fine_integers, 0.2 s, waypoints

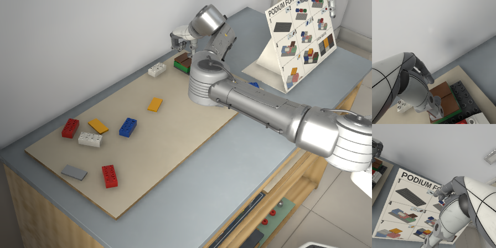R 610 -177 299, 0 0 -100, 100 0 0, 104, tips 9 -10 133, 25 112 135, 7 113 135, -11 113 131. L 856 160 62, 5 -9 -99, -95 -30 -2, 18, tips 16 -27 122, 17 -75 124, 7 -47 74, -11 -44 66. Base. Camera -295 985 979, 60 -45 -66, -54 -84 9
60978,-17749,29911,-22199,-22210,25,10370,876,-996,13307,2490,11225,13492,653,11269,13534,-1139,11308,13134,85573,15978,6191,24920,-18296,1485,1775,1578,-2701,12248,1724,-7472,12377,716,-4720,7350,-1074,-4397,6650,0,0,0

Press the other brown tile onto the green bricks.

60999,-17740,29902,-22204,-22214,37,10370,877,-993,13308,2491,11221,13493,655,11266,13535,-1140,11305,13136,85597,16004,6159,24923,-18296,1476,1785,1577,-2747,12239,1706,-7461,12369,716,-4721,7913,-1074,-4345,7000,-6,1,0
